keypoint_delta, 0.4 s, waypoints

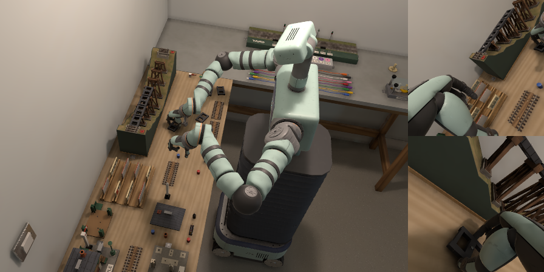R -56 1380 1223, 0 100 0, -88 0 48, 22, tips 13 14 104, 13 61 105, 5 37 58. L -23 1163 890, 0 100 0, 91 0 -42, 39, tips 13 -4 104, 13 -74 105, 5 -36 62. Base. Camera 1394, 5 76 64, 100 -7 0

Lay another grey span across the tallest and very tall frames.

R490428512488500508513500492t501516497i502484496m500500497 L500500500t500500500i500500500m500500500 B500500500
